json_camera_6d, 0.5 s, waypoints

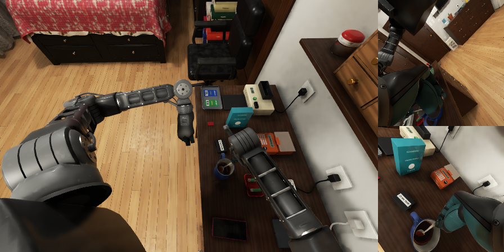R 197 148 666, -29 62 73, 90 -9 43, 0, tips 17 40 124, 18 53 125, 6 45 63, -10 43 56. L -8 66 683, 18 63 76, 4 -77 63, 0, tips 21 -44 81, 18 -45 124, 6 -44 74, -10 -40 66. Base. Camera 790, 0 -50 -87
{"right": {"position": [0.197, 0.148, 0.666], "rotation": [-0.336, -0.782, 0.525, 0.896, -0.093, 0.434], "gripper": 0.000, "thumb": [0.017, 0.040, 0.124], "index": [0.018, 0.053, 0.125], "middle": [0.006, 0.045, 0.063], "ring": [-0.010, 0.043, 0.056]}, "left": {"position": [-0.008, 0.066, 0.683], "rotation": [-0.982, 0.083, 0.170, 0.044, -0.775, 0.631], "gripper": 0.000, "thumb": [0.021, -0.044, 0.081], "index": [0.018, -0.045, 0.124], "middle": [0.006, -0.044, 0.074], "ring": [-0.010, -0.040, 0.066]}, "base": [0.000, 0.000, 0.000]}

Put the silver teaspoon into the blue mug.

{"right": {"position": [0.196, 0.153, 0.673], "rotation": [-0.335, -0.782, 0.525, 0.896, -0.093, 0.434], "gripper": 0.000, "thumb": [0.020, 0.054, 0.119], "index": [0.018, 0.041, 0.120], "middle": [0.006, 0.045, 0.063], "ring": [-0.010, 0.043, 0.056]}, "left": {"position": [-0.008, 0.066, 0.683], "rotation": [-0.982, 0.083, 0.170, 0.044, -0.775, 0.631], "gripper": 0.000, "thumb": [0.021, -0.044, 0.080], "index": [0.017, -0.048, 0.124], "middle": [0.006, -0.044, 0.074], "ring": [-0.010, -0.040, 0.067]}, "base": [0.000, 0.000, 0.000]}
